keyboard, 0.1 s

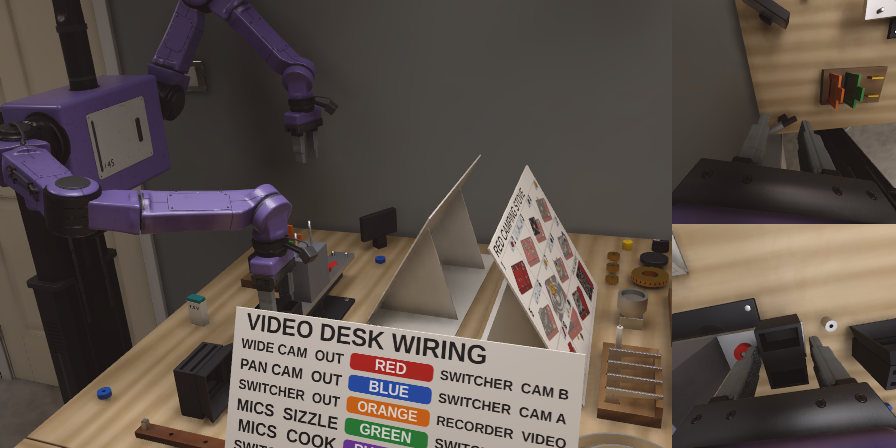R -162 650 1193, 0 100 -1, -37 -1 -93, 64. L -115 503 1743, 0 100 0, -63 0 -77, 39. Base. Camera 755, -3 37 93, 100 8 0

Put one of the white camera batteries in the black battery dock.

R> a2 r11 w1
